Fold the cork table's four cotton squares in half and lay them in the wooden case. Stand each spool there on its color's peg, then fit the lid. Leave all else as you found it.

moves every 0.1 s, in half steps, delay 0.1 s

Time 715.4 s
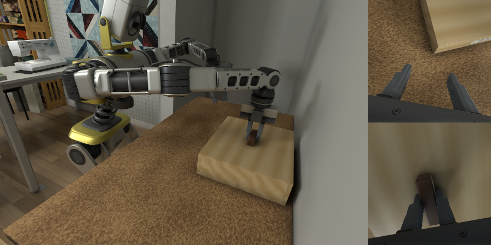C526 R565589400500600499589500455022e497533378 L547579467529588463421500439061e508528556

hold
R500524500
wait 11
R500518500
R500514500
R500512500
hold
hold
R500508500
R500506500500500500518
hold
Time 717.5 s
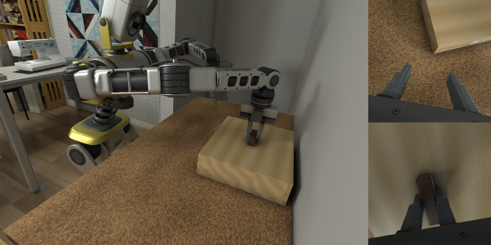C526 R565589400500600499589500455022e497533378 L547579467529588463421500439061e508529556

R500504500
hold
R500498500500500500507
hold
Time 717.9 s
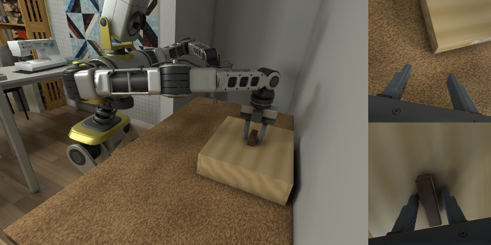C526 R565590400500600499589500455040e497533378 L547579467529588463421500439061e508529556

R500498500
R500488500
R500476500
R500468500
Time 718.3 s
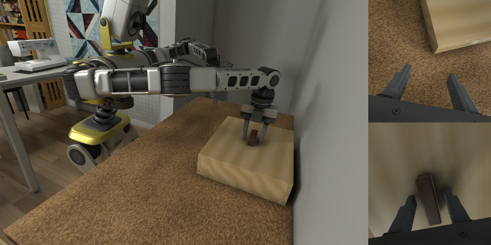C526 R565588400500600499589500455047e497533378 L547579467529588463421500439061e508529556

R498464500500500500504
R496460500
R490458497502500500500
R473458489
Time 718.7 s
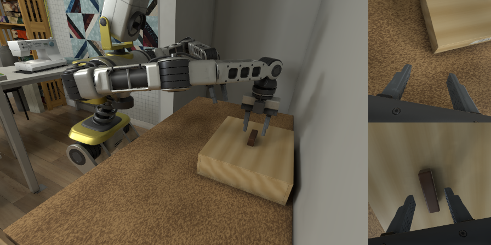C526 R565581400500600499589500455051e496529379 L547579467529588463421500439061e508529556

R456460481500500500505
R446466476
R442472475
R444478476
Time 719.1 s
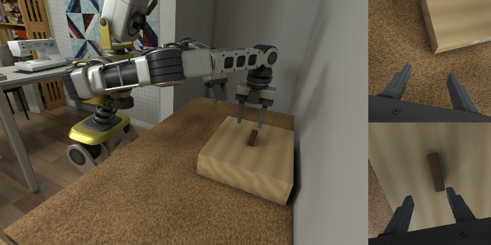C526 R557572397501600500589499455056e491523367 L547579467529588463421500439061e508529556

R447482474
R445484474
R445486474500500502503
R443488473
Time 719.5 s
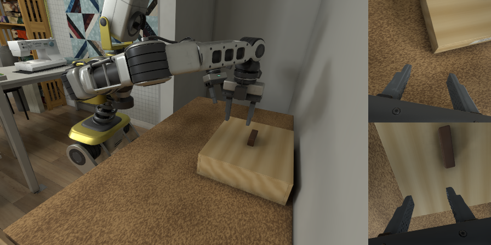C526 R545568391501600500589499455056e482519355 L547579467529588463421500439061e508529556

R445488474
R446490476
R450494476
R456496479
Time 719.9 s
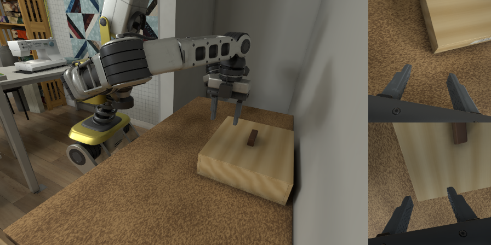C526 R533565385500600500589500455059e473518345 L547579467529588463421500439061e508529556

R462498482e465496474
R467498486e470494480
R475498489
R487500492500500500500
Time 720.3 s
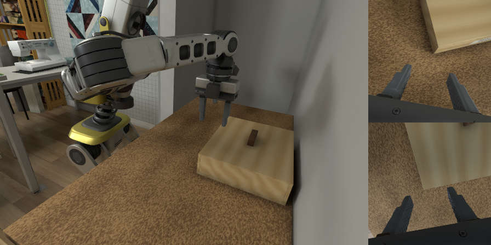C526 R524564381500600500589500455059e466517339 L547579467529588463421500439061e508529556

hold
hold
hold
hold
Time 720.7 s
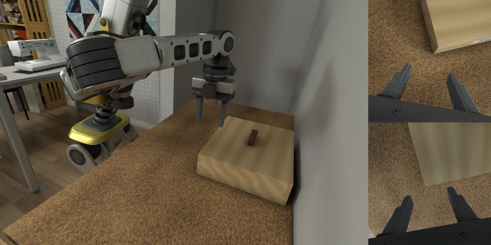C526 R522564380500600500589500455059e464518338 L547579467529588463421500439061e508529556

hold
hold
hold
hold
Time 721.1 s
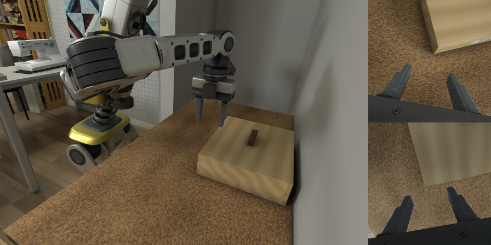C526 R522564380500600500589500455059e464518338 L547579467529588463421500439061e508529556

hold
hold
hold
hold
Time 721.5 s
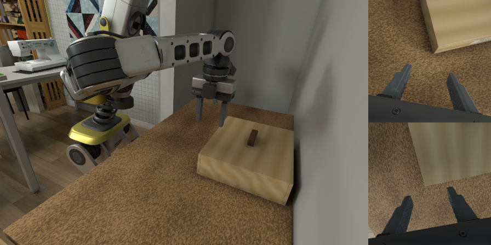C526 R522564380500600500589500455059e464518338 L547579467529588463421500439061e508529556

done
